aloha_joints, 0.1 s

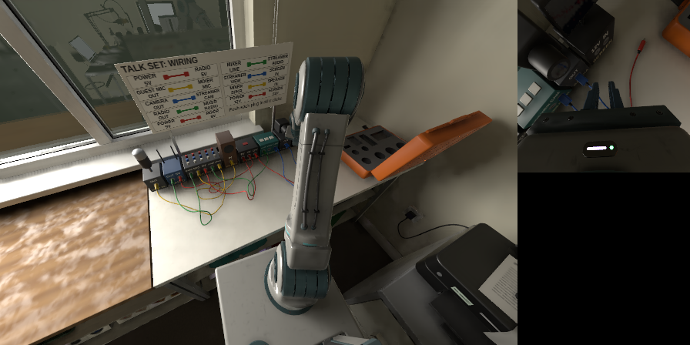R joints 21 25 -5 110 -14 17 27, 569 -267 94, 39 -30 -87, -64 -77 -2, 17. Torso joints 410. Base. Camera -2 125 639, 62 -21 -75, -32 -95 0
[0.370, 0.433, -0.088, 1.926, -0.244, 0.292, 0.469, 0.16, 0.410, 0.000, 0.000, 0.000]

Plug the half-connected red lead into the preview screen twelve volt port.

[0.316, 0.487, -0.208, 1.839, -0.241, 0.345, 0.591, 0.16, 0.410, 0.000, 0.000, 0.000]
